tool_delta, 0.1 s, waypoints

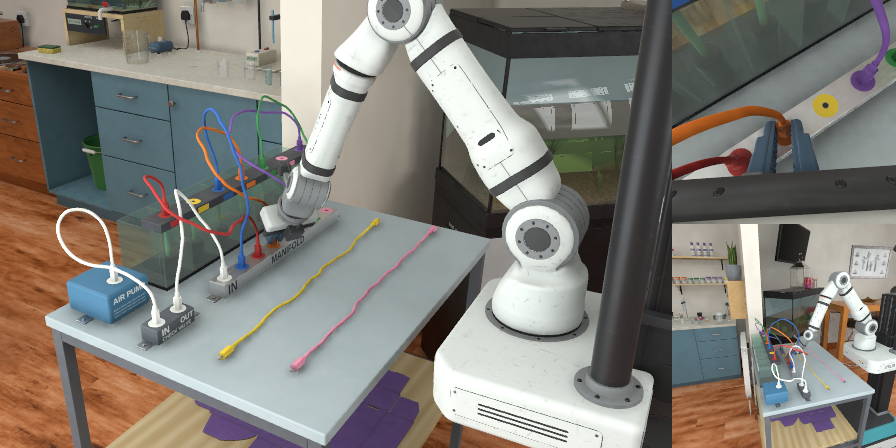R -118 617 1274, -34 74 58, 86 0 51, 13. Camera 671, 1 42 91, 100 -2 0

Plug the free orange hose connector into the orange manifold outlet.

R492501509500499499487
